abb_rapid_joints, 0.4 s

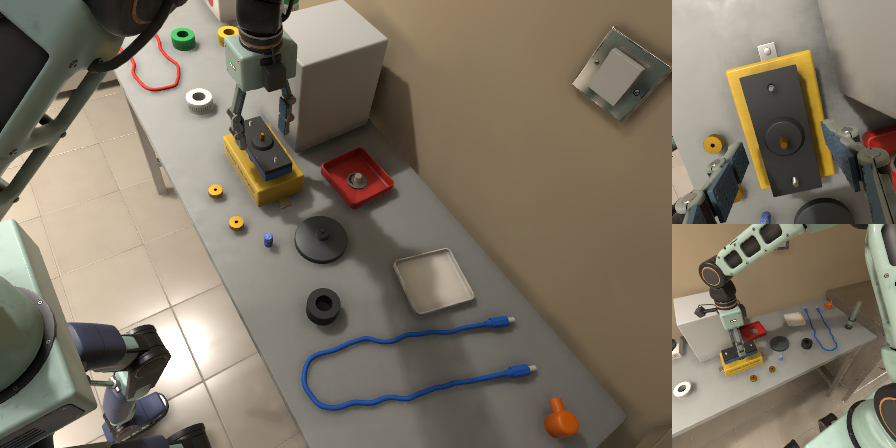R joints 13 40 49 99 -36 57 -39, 495 196 116, 1 0 -100, 100 -1 1, 76. Torso joints 375. Base. Camera 219 -313 675, 41 40 -82, 82 -56 14
MoveAbsJ [12.5,40.1,49.2,99.2,-35.6,57.2,-39.2], vmax, fine, tool0;
g_MoveTo 76.5;
Set_torso [375.0];
Set_base [0.0,0.0,0.0];

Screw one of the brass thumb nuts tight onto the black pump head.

MoveAbsJ [26.8,31.0,59.9,110.1,-32.1,57.5,-59.2], vmax, fine, tool0;
g_MoveTo 41.5;
Set_base [0.0,-0.2,0.0];
